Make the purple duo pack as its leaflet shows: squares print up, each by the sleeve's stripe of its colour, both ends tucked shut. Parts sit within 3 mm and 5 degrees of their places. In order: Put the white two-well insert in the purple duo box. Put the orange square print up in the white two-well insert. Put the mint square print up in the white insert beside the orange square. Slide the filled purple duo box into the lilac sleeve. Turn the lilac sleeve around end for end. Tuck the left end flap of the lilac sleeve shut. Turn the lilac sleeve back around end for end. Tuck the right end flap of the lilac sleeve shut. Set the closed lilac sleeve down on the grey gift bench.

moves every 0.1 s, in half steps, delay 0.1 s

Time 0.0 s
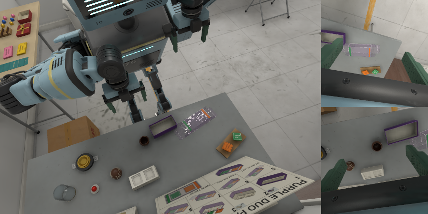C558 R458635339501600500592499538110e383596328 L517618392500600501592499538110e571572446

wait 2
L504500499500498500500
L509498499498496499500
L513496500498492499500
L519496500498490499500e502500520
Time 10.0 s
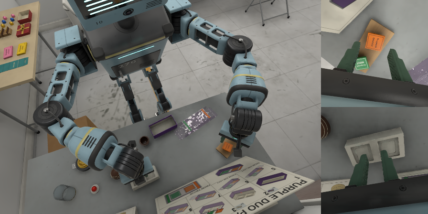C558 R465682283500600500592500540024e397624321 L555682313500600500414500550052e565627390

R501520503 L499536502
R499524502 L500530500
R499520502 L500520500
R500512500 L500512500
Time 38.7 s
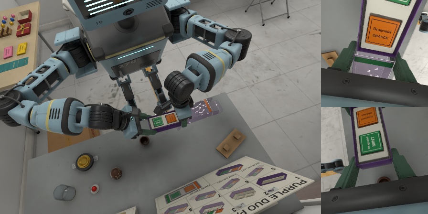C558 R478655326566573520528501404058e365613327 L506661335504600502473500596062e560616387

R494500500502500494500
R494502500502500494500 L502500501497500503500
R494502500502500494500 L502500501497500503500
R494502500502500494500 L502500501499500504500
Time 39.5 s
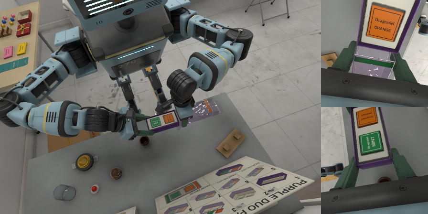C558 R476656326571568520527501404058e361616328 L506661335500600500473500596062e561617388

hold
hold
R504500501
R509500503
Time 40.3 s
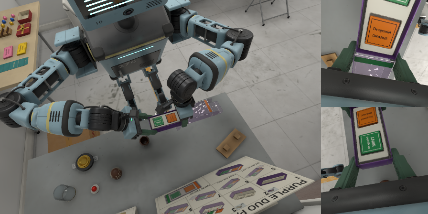C558 R479656327570568521526502404058e363615327 L506661335500600500473500596062e561617388

R509498503
hold
hold
hold
R508500503
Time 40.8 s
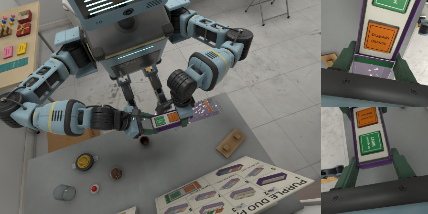C558 R480656328571568521526502404058e365615326 L506661335500600500473500596062e561617388

R517502506
R529502508
R535500510
R538500511e539484492
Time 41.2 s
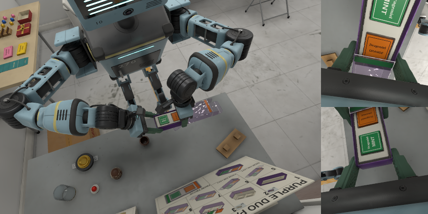C558 R486656329570568521527502404058e370614325 L506661335500600500473500596062e561617388

R538500511e536484493
R535500510
R526500509
R517500506
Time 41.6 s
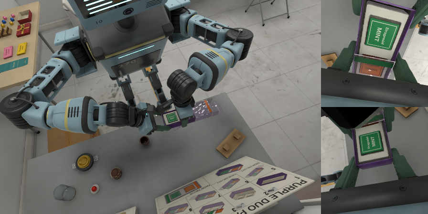C558 R493656331570568521527502404058e376612323 L506661335500600500473500596062e561617388

R509500503
hold
hold
hold
L500500500498500499510
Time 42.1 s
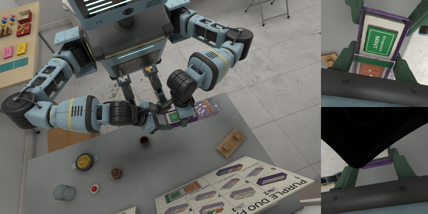C558 R495656332571568521527502404058e379612323 L506661335500600500473500596062e561617388

L500500500498500499507
hold
hold
L506500502
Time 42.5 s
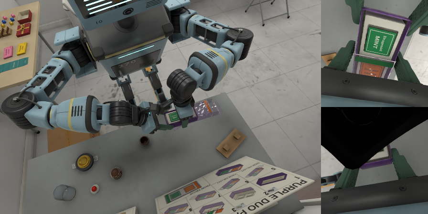C558 R495656332570568521527502404058e379612323 L506661335500600499473501596069e562617388

L514500503
L518502504
L517504506
L513502505
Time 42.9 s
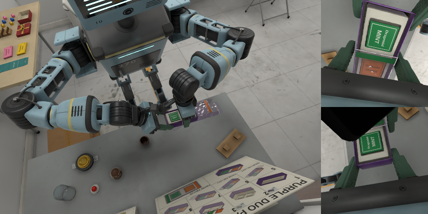C558 R495656332570568521527502404058e379612323 L509661336500600499473501596069e563617389

hold
hold
L500500500500500500486
hold
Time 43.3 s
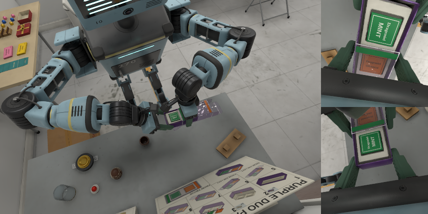C558 R495656332570568521527502404058e379612323 L510662336500600499473501596069e564617391

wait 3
L500500500500500500492
hold
hold
R500500500499500497512
hold
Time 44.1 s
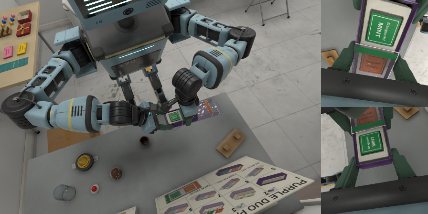C558 R495656332570568521527502404058e379612323 L510662336500600499473501596062e564617391

R500498500500500500500
hold
R494500498501500496500
R481502494501498490500
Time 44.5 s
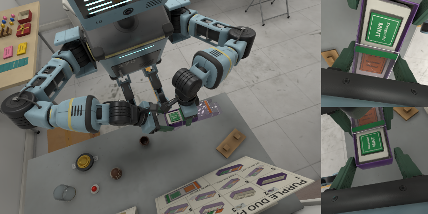C558 R495656332571568520527501404070e379612323 L510662336500600499473501596062e564617391

R473502493502498482500
R470500494507500473500
R475498493509500467500
R481500494509500467500
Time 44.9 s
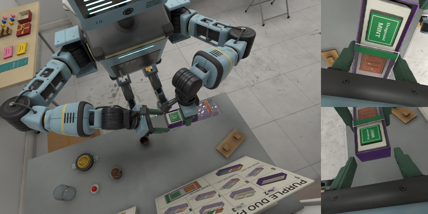C558 R490656330579557523527500404070e369620324 L510662336500600499473501596062e564617391

R491500497509500467460
R497502501510500465460
R501502503507500473460
hold
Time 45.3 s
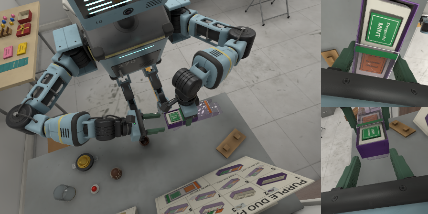C558 R487656329591533526527500404048e361637327 L510662336500600499473501596062e564617391

R501500498501500496500
R500500500
hold
hold
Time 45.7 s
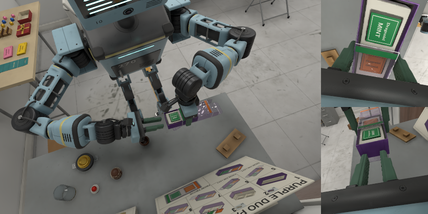C558 R487656329592528526527500404022e360641328 L510662336500600499473501596062e564617391

hold
R508500503
R516500503
R525500507
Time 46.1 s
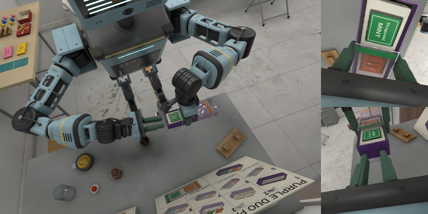C558 R488656330592527526527500404022e360641328 L510662336500600499473501596062e564617391

R531500508
R538500511
R541502510
R541500510
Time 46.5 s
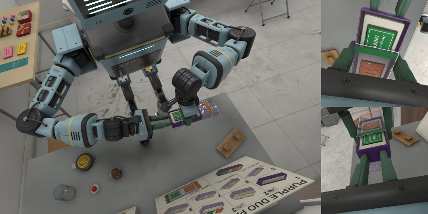C558 R496656332592528526527500404022e367640326 L510662336500600499473501596062e564617391

R538500511
R531500508e531480490
R521500507e522482493
R513500505e512492496
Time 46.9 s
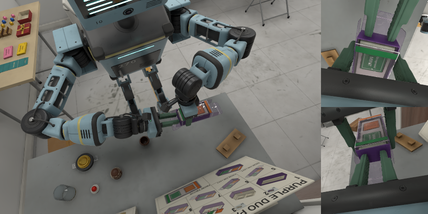C558 R503656334592528526527500404022e375637323 L510662336500600499473501596062e564617391

R508500503e507498498
Re503498499
hold
hold
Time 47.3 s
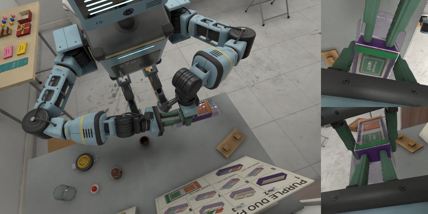C558 R505656334592528526527500404022e377636322 L510662336500600499473501596062e564617391

hold
R487498495501500498500 L500488500
R472492490502500494500 L500476500
R454486486500500494500 L498462499
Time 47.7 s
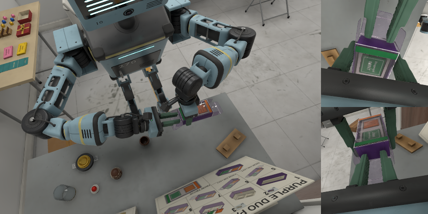C558 R503656333593526526527500404022e375637323 L511660336500600499473501596062e564617391

R446484484500500494500 L500456500502496501500
R443484482501498492500 L500470500502478501500
R443484482501498492540 L500490500500454500500
R443484482500500494540 L500500500500428500500
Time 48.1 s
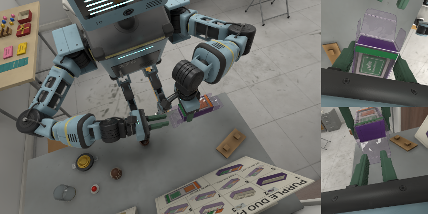C558 R491653330594521527528499404022e364643327 L510653336500600500462500592062e563613390

R443484482500498494540 L500500500500408500500
R443484482503498492533 L500500500500400500500e501486504
R445484481503500492500 L500500500500398500500
R454486486500498494500 L500498500500398500500
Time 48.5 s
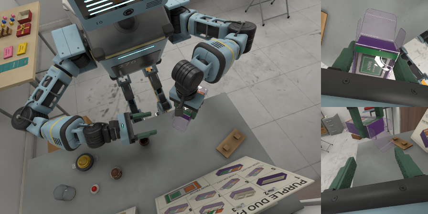C558 R478649326595516527528498404076e353646333 L511653336501600499411501546062e563611391

R467490491500498494500 L500500500500398500500
R485496495 L500500500499398502500
R496500499 L500500500499396502500e499484504
L500500500500396500500
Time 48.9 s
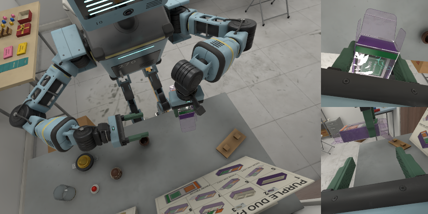C558 R472647324595513528529497404076e348648337 L510653336501600499405500470062e563609391

L500498500500398500500
L500498500499398502500
L500500500499396502500
L500500500501396503500e497482503
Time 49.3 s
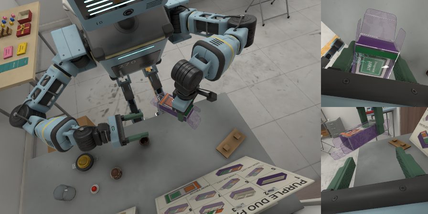C558 R472647324595513528529497404076e348648337 L511653336501600499454500411062e563606392

L500500500501402503500
L500500500500420500500
L499500502500442500500
L500498500500468500500
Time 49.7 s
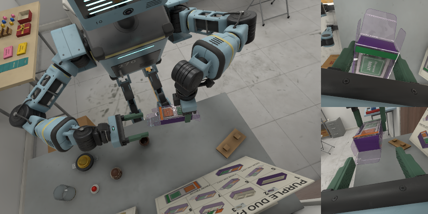C558 R472647324595513528529497404076e348648337 L511653336501600500519500402062e562603393

hold
L500500500
L500500500500500500500
R502500501
R512500502
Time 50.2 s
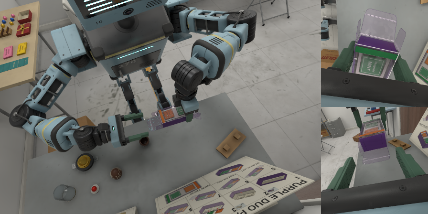C558 R472647324595513528529497404076e348648337 L511653336501600500528500404062e562602393

R525502507497500501500
R540502512
R548502514497500503500
R542502512
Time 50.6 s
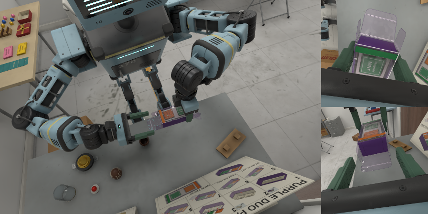C558 R479648326595514528529496404076e352648334 L511653336501600500528500404062e562602393

R529502508
R513502505497500501500
R504500501
hold
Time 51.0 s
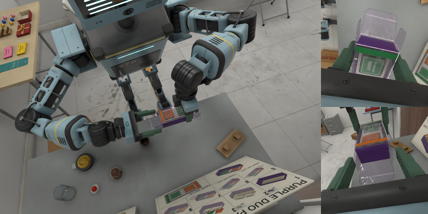C558 R484648327595516528529495404076e357647331 L511653336501600500528500404062e562602393

R500500500502500501460
R500500500500500500460
R500500500500500500460
R500500500500500500460
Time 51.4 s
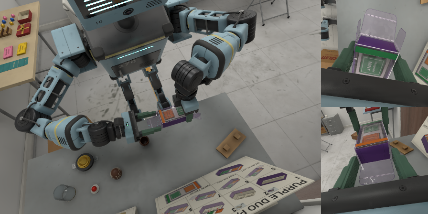C558 R484648327595516528529495404054e357647331 L511653336501600500528500404062e562602393

hold
hold
hold
R504500501
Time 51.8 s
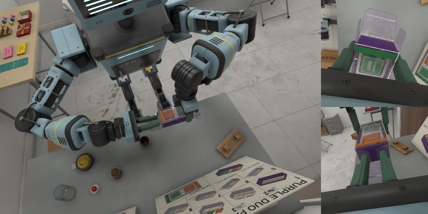C558 R484648327595516528529495404021e357647331 L511653336501600500528500404062e562602393

R508500503
hold
R496500499
R471500492
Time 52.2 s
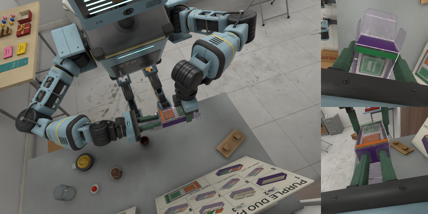C558 R485648328595516528529495404021e358647331 L511653336501600500528500404062e562602393

R446502484e457496521
R439502481499502502500
R443508482499500504500
R465536490501500504500
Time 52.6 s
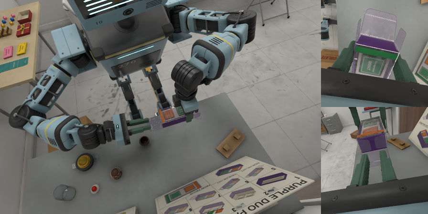C558 R474648324595517527528495404021e350646334 L511653336501600500528500404062e562602393

R491562495501500504500 L500500500
R514546503499500504500
R527514507499500504500
R528482510498500506500
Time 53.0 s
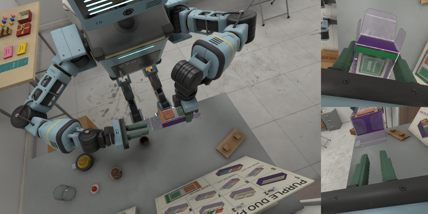C558 R473658324594520527528496404021e348649337 L511653336501600500528500404062e562602393

R525460508498500506500
R523452508499500504500
R523452508499500504500
R525454508
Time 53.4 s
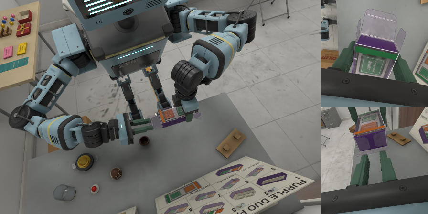C558 R479649326593523527529496404021e352644333 L511653336501600500528500404062e562602393

R526456509e520466484
R526462509
R525468508
R525480508
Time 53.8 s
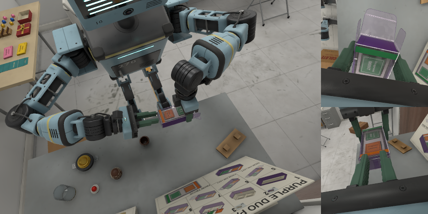C558 R484640328593524527529496404021e357637329 L511653336501600500528500404062e562602393

R525488508
R523496506
R521502505
R504506501
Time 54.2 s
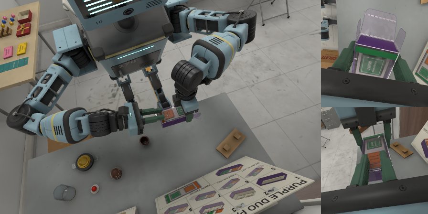C558 R490638329593524527529496404021e362634327 L511653336501600500528500404062e562602393

R486504497
R479504495
R479504495
R481502494
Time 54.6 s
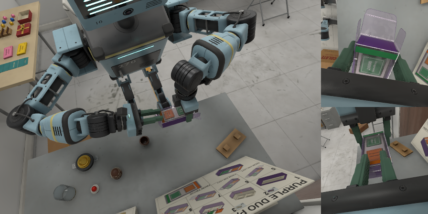C558 R487639329593524527528496404021e361635327 L511653336501600500528500404062e562602393

R483502494501500498500
R492496497504500489500
R502490501507498475500
R509490503508498469500
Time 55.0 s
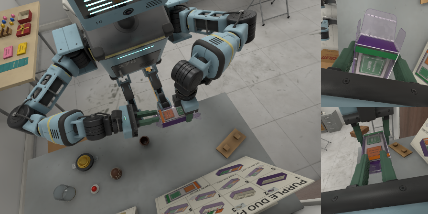C558 R484638328595518527528496404021e357638329 L511653336501600500528500404062e562602393

R513492505510500470500
R513496505509498467500
R509498503510498465500
R504504501509500467500
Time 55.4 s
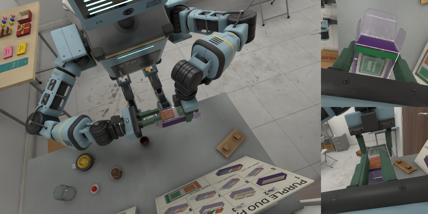C558 R487637329595492529529495404021e361655332 L511653336501600500528500404062e562602393

R500508500507500473500
R498510499505498485500
R498512499502500494500
R500508500501500498500
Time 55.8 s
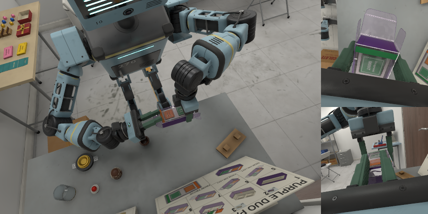C558 R487639328593476529528495404021e365671338 L511653336501600500528500404062e562602393

R499502502
R494496498
R487494495
R469500492e473492505
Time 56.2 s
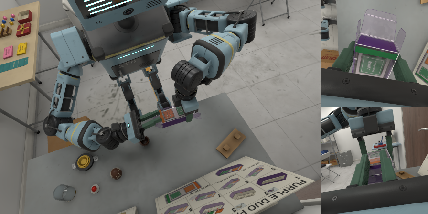C558 R486639328593476529528496404021e365672339 L511653336501600500528500404062e562602393

R458510488
R469508492
hold
R500500500
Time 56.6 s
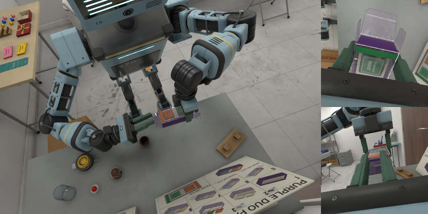C558 R479640326593476529528495404021e359671341 L510653336501600500528500404062e562602393

hold
R499502497499500502500
R493510496497500508500
R489518496497502516500
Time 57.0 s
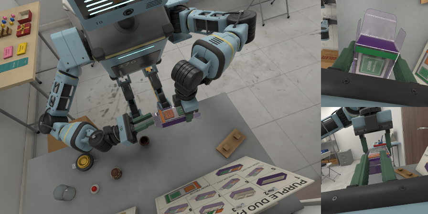C558 R479641326593477529529495404021e359671341 L511653336501600500528500404062e562602393

R502518501495502521500
R520514505492500523500
R525508507493500521500
R523502506497502516500
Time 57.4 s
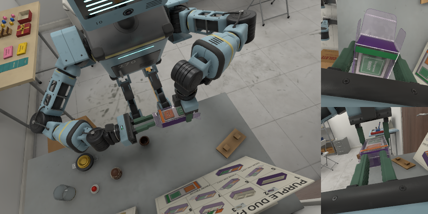C558 R481644326595493529529495404021e356663338 L511653336501600500528500404062e562602393

R517500506497500508500
R513500505
R511500504
R509500503
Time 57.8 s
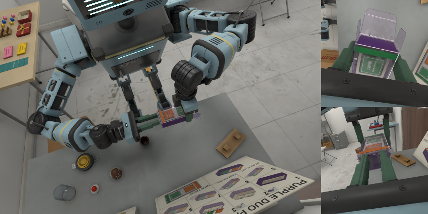C558 R484644328596498529529495404021e358659334 L511653336501600500528500404062e562602393

R506500502
hold
hold
R494500498500500506500
R484502497500500513500
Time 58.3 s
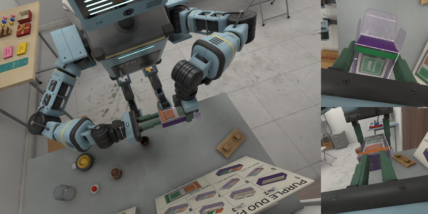C558 R485644328596498529529495404021e359659334 L511653336501600500528500404062e562602393

R473504493499502515500
R467506491499500515500 L500500500500504500500
R471502492497500514500 L500500500500522500500
R479502495498500512540 L500500500500544500500
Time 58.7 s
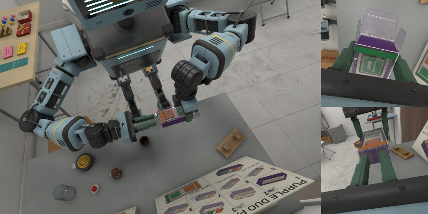C558 R480645326596508528529498404021e354652334 L511653336501600500527500404062e562603393

R492502499499500508540 L500500500500570500500
R506502502501500503540 L500500500500592500500
R514502503500500500540 L502500501500600500500e503508499
R516502503500500500530 L500500500500602500500
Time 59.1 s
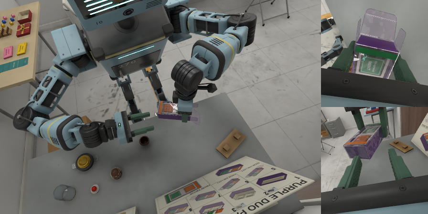C558 R478645326595514528528499404058e353648334 L510653336501600500476500403062e563605392

R517500506 L500498500500602500500
R517502506 L500500500501602498500
R518500504 L500500500499602497500
R518500504 L500500500500602500500
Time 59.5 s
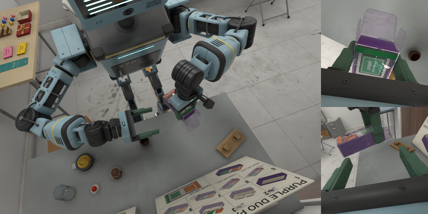C558 R482646327595514528529499404088e356649332 L511653336501600500415501448062e563608392

R517500506 L500500500500602500500
R517502506e511492491 L500500500500602500500e501506498
R517502506 L500500500501602498500
R515500505 L500500500501602498500
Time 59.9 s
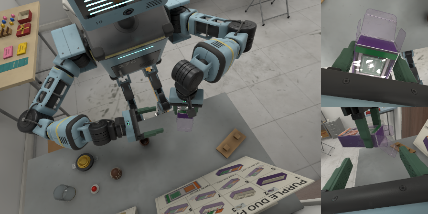C558 R486646328595514528529499404088e359648330 L511653336500600500403501523062e563610391

R515502505 L500500500500604500500
R518502504 L500500500500600500500
R514500503 L500500500500580500500
R509500503 L500500500501558498500
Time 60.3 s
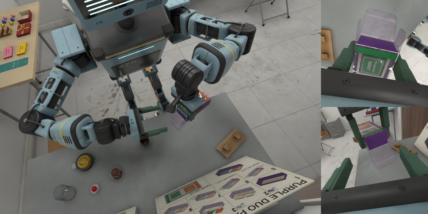C558 R489646329595514528528499404088e362648329 L511653336500600499447501585062e563613390

L500500500501530498500
L500500500500510500500
hold
hold
